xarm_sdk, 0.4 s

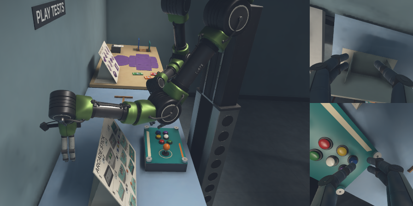R 171 -93 113, 11 -15 -98, 60 -78 19, 25, tips 0 -21 145, 12 21 146, -12 21 146. L 612 221 253, 0 -1 -100, -8 -100 1, 59, tips 0 39 145, 12 -38 146, -12 -37 146. Base. Camera 577 943 820, -31 -83 -46, -95 31 8
right.set_servo_cartesian([170.5, -93.1, 112.8, 169.3, 0.1, 37.6])
right.set_gripper_position(169)
right.move_thumb(0.0, -21.4, 145.1)
right.move_index(11.5, 21.0, 146.2)
right.move_middle(-11.5, 20.7, 146.3)
left.set_servo_cartesian([611.7, 220.7, 252.7, 179.7, 0.0, -4.8])
left.set_gripper_position(401)
left.move_thumb(0.0, 39.1, 145.2)
left.move_index(11.5, -37.6, 146.5)
left.move_middle(-11.5, -37.5, 146.5)
base.move(0.0, 0.0, 0.0)

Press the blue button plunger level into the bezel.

right.set_servo_cartesian([171.6, -93.5, 94.4, 170.1, 0.2, 37.6])
right.set_gripper_position(182)
right.move_thumb(0.0, -22.5, 145.4)
right.move_index(11.5, 21.8, 146.4)
right.move_middle(-11.5, 21.7, 146.5)
left.set_servo_cartesian([612.2, 220.7, 252.5, 179.6, 0.0, -4.8])
left.set_gripper_position(405)
left.move_thumb(0.0, 38.8, 145.2)
left.move_index(11.5, -37.9, 146.5)
left.move_middle(-11.5, -37.8, 146.5)
base.move(0.0, -0.1, 0.0)
